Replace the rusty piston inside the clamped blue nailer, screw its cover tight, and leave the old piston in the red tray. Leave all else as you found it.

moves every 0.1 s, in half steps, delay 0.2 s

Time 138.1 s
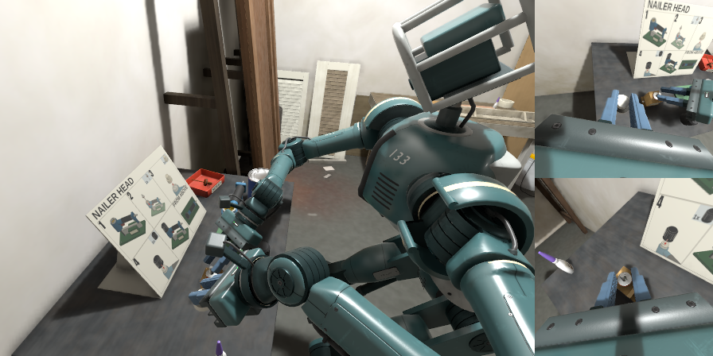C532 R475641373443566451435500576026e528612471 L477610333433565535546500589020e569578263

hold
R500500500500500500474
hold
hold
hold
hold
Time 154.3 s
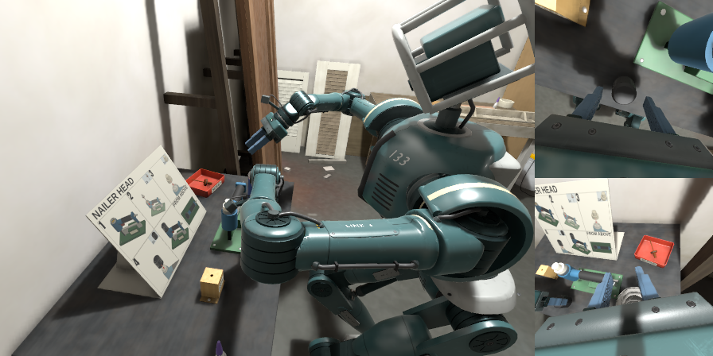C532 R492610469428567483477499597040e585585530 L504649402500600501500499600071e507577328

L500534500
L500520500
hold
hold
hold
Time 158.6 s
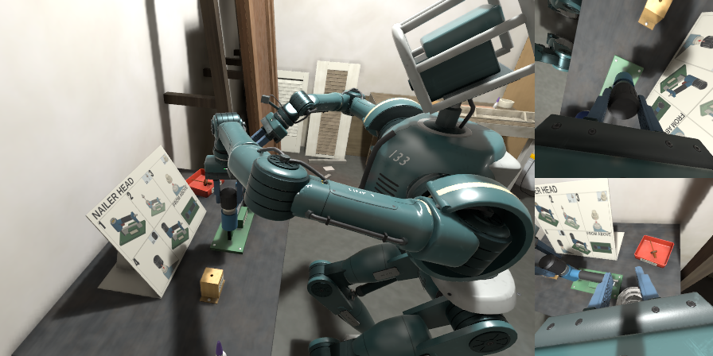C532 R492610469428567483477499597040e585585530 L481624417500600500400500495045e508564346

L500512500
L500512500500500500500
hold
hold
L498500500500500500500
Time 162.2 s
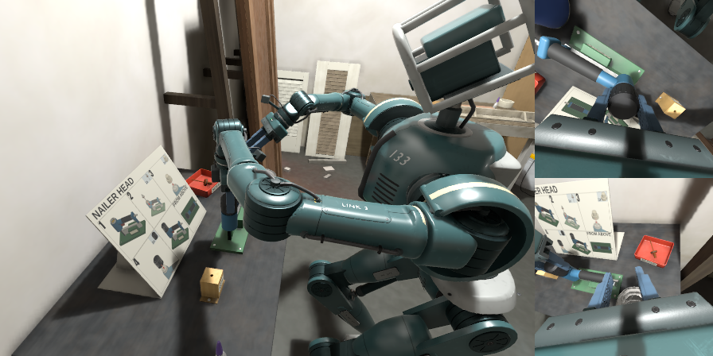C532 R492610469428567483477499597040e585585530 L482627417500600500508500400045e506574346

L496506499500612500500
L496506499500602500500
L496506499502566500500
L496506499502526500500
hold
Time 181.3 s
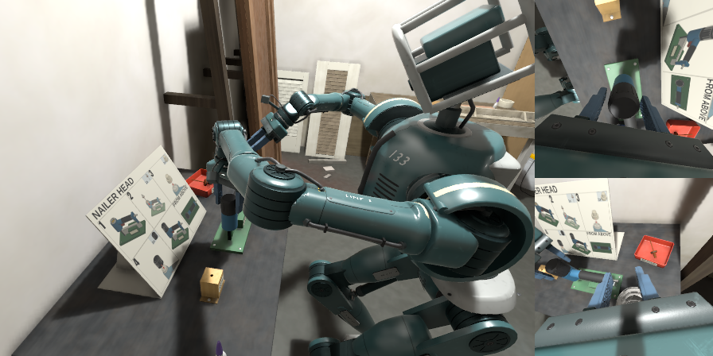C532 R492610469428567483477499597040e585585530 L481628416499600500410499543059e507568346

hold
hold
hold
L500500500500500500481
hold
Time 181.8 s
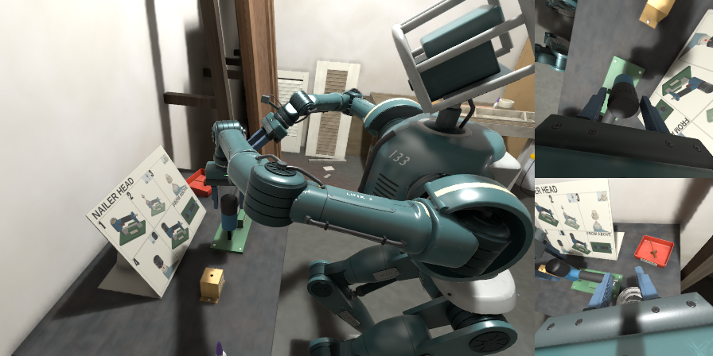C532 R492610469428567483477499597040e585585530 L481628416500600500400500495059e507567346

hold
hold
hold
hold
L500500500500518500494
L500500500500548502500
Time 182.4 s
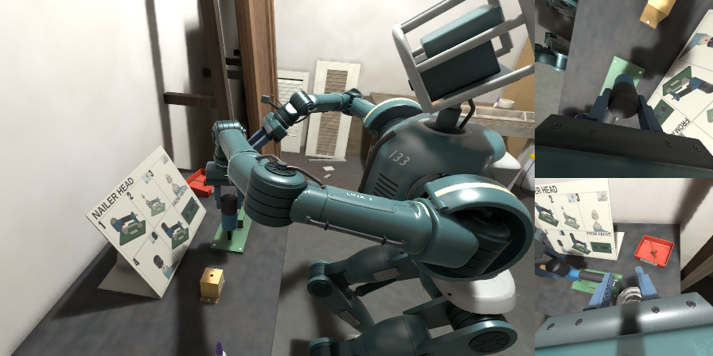C532 R492610469428567483477499597040e585585530 L481628417500600500400500494045e507567346

L500500500500570502500
L500500500500578500500
L500500500500578500500
L500500500500578502500
L500500500500578502500
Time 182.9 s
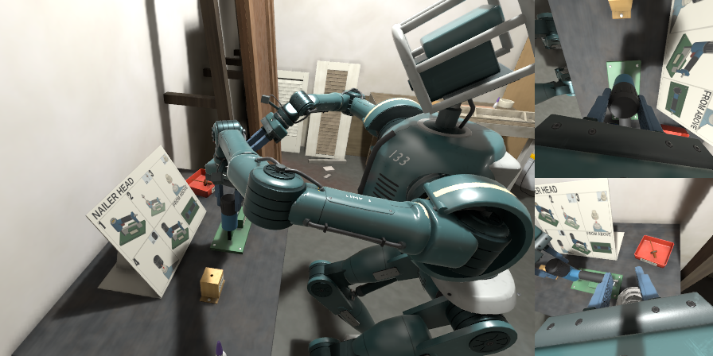C532 R492610469428567483477499597040e585585530 L481628417500600500411500545045e507568346

L500500500500578500500
L500500500500578500500
L500500500500578500500
L500500498500578500500
L500500498502578500500
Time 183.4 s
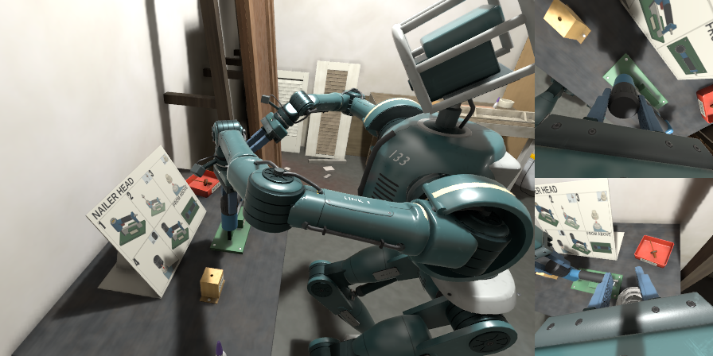C532 R492610469428567483477499597040e585585530 L481628417500600500464500593045e507569346

L500500498502578500500
L500502498502578500500
L500500498502568500500
L500500500500480500500
hold
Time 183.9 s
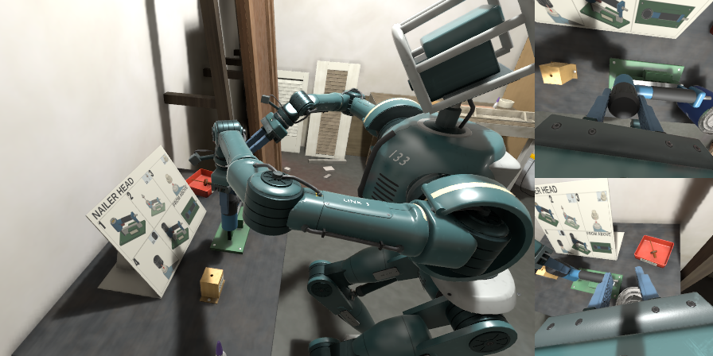C532 R492610469428567483477499597040e585585530 L481628417500600500531500595046e507571346

hold
hold
hold
L500500500500510500500
L500500500500522500500
L500500500500524500500
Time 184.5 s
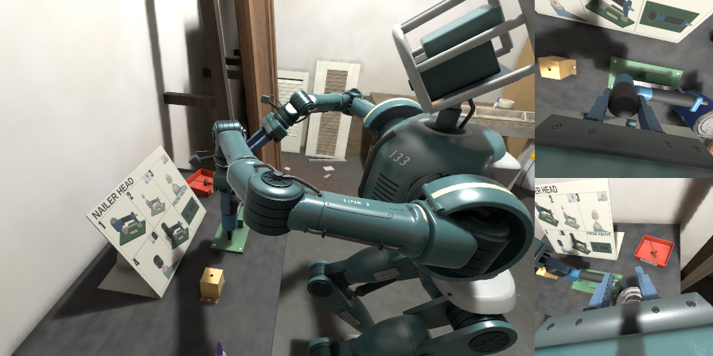C532 R492610469428567483477499597040e585585530 L481628417500600500518500598045e507571346

L500500500500520500500
hold
hold
hold
L500500500500510500500
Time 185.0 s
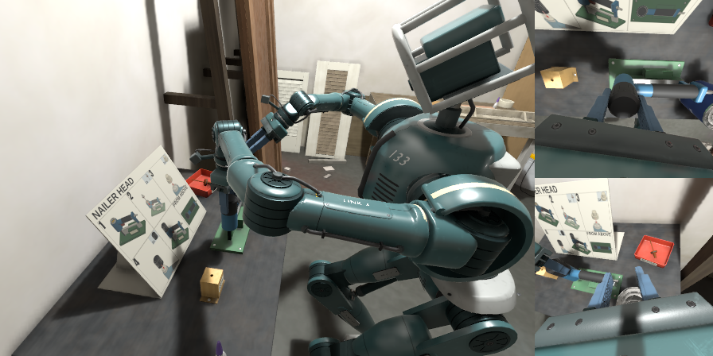C532 R492610469428567483477499597040e585585530 L481628417500600500533500594045e507571346

L500500500500516500500
L500500500500512500500
hold
hold
L500500500500508500526
hold
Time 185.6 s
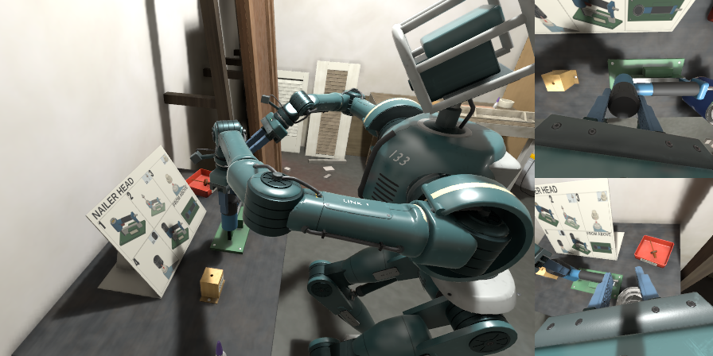C532 R492610469428567483477499597040e585585530 L481628417500600500538500593045e507571346

hold
hold
hold
hold
L500496500
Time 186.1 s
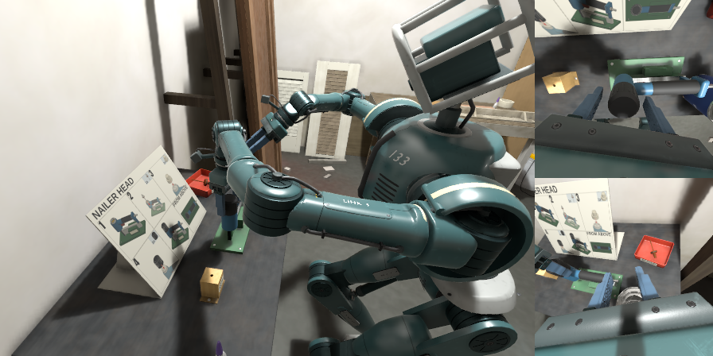C532 R492610469428567483477499597040e585585530 L481628417500600500540500591071e507571346

L500482500
L500460500500502502500
L500436500506512510500
L500420498514528520500
L508426492519542531500
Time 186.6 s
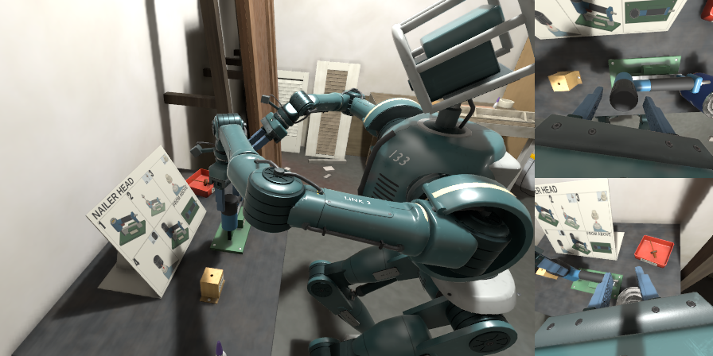C532 R491610469428567483477499597040e585585530 L481622417498600500542501591071e507569346

L520442484519554540500
L528456478518558547500
L533464473515556551500
L540470468511552550500
L543472467507546547500
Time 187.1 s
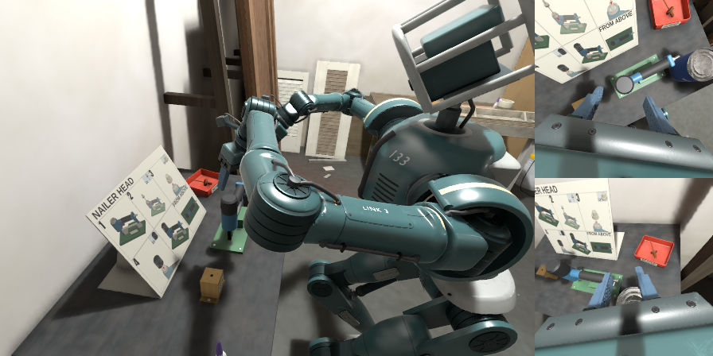C532 R492610469428567483477499597040e585585530 L486605413469592523576510564071e509561328

L537478472504534536500
L527486480503520523500
L515494489502508511500
L505498495500502502500
L500500500
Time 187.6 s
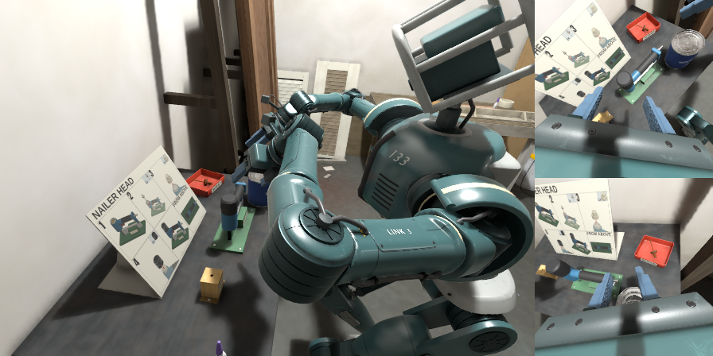C532 R492610469428567483477499597040e585585530 L495599406450576541585535539071e514560309

hold
hold
hold
hold
hold
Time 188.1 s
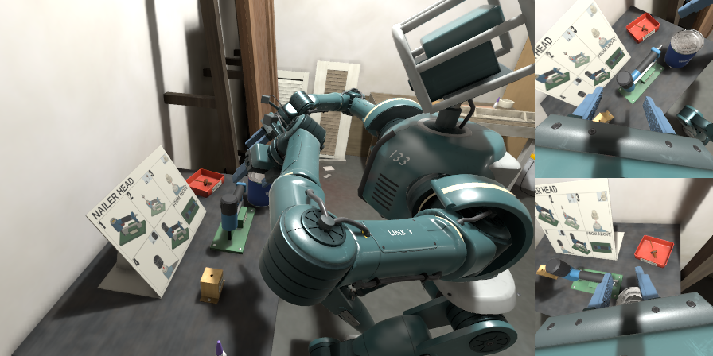C532 R492610469428567483477499597040e585585530 L495599406450577540585535539071e515560308

hold
hold
hold
hold
hold
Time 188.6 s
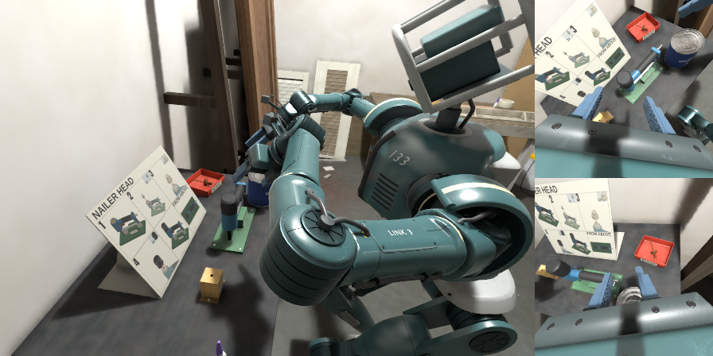C532 R492610469428567483477499597040e585585530 L495599406450577540585535539071e515560309

done
